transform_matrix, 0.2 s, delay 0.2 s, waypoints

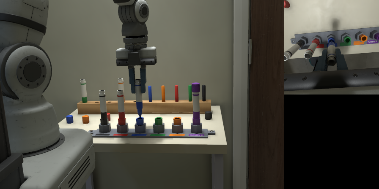R 392 -191 139, 0 0 -100, -1 -100 0, 18. Base. Camera -590 -374 353, 96 17 -23, 16 -99 -5
matrix: 1.000 -0.006 -0.004 0.392 -0.006 -1.000 -0.003 -0.191 -0.004 0.003 -1.000 0.139; gripper: 0.018
base: 0.000 0.000 0.000

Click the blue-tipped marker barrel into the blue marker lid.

matrix: 1.000 0.002 -0.002 0.391 0.002 -1.000 0.000 -0.191 -0.002 0.000 -1.000 0.122; gripper: 0.010
